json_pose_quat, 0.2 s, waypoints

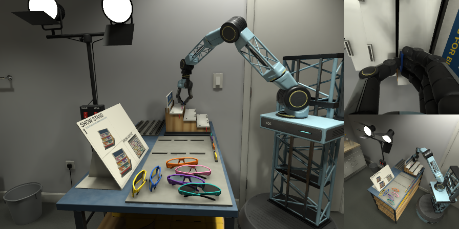R 365 -660 187, 9 -7 -99, 80 -59 12, 0, tips 0 -13 176, 30 10 178, 0 11 178, -30 9 177. Base. Camera 1227 709 452, -47 -85 -22, -87 49 -3
{"arm": {"position": [0.365, -0.660, 0.187], "rotation": [0.052, 0.890, 0.452, 0.026], "gripper": 0.000, "thumb": [0.000, -0.013, 0.176], "index": [0.030, 0.010, 0.178], "middle": [0.000, 0.011, 0.178], "ring": [-0.030, 0.009, 0.177]}, "base": [0.000, 0.000, 0.000]}

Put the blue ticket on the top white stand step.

{"arm": {"gripper": 0.002, "thumb": [0.000, -0.014, 0.176], "index": [0.030, 0.011, 0.178], "middle": [0.000, 0.012, 0.178], "ring": [-0.030, 0.011, 0.177]}}
